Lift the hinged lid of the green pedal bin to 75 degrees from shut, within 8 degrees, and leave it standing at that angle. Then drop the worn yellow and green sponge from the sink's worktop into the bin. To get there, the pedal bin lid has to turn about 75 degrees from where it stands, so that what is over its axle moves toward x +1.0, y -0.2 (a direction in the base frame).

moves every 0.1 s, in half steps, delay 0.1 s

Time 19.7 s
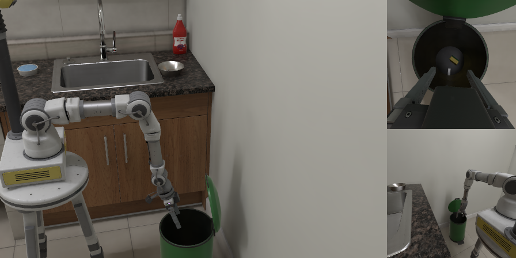C530 R484819608531595502508500400080e449677603

R463398497e482396498
R471420497e482418498
R480444498e484442497
R490470499e490468497
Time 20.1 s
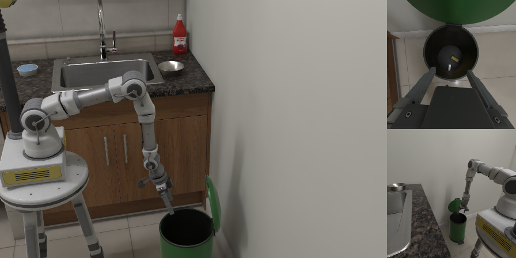C530 R477799608531595502508500400080e445654602

Re496488501
hold
hold
hold
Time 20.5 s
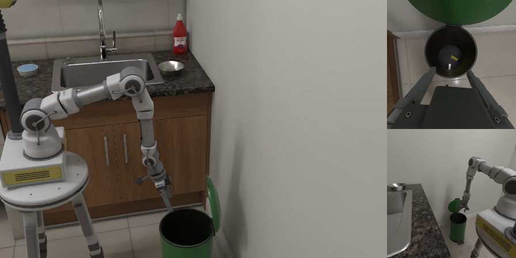C530 R477798608530595502508500400080e445653602

hold
hold
hold
hold
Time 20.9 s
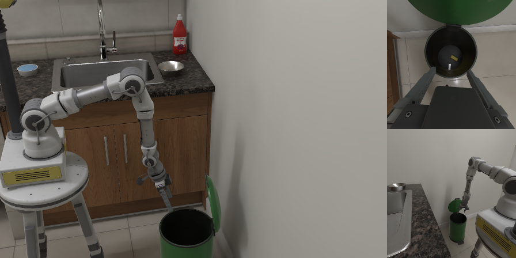C530 R477798608530595502508500400080e445653602

hold
hold
hold
hold
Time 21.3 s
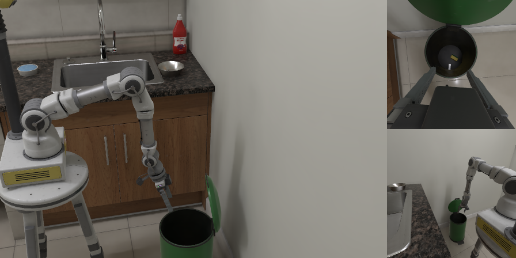C530 R477798608530595502508500400080e445653602

hold
hold
hold
hold
